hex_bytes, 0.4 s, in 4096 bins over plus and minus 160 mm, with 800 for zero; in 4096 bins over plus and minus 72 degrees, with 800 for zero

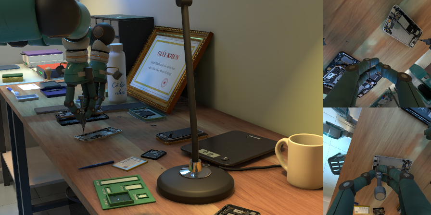R -229 315 1190, 0 100 0, 56 0 83, 4, tips 0 -11 144, 12 10 146, -12 11 146. L -230 338 1341, -20 95 -24, -34 -29 -89, 0, tips 0 5 145, 12 -3 147, -12 -5 146. Base. Camera 391, -1 25 97, 100 2 0

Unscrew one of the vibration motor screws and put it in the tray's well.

8228097F98027FCC28FFF800800800800800800800800800800800800800800800FFF800800800800800800800800800800800800
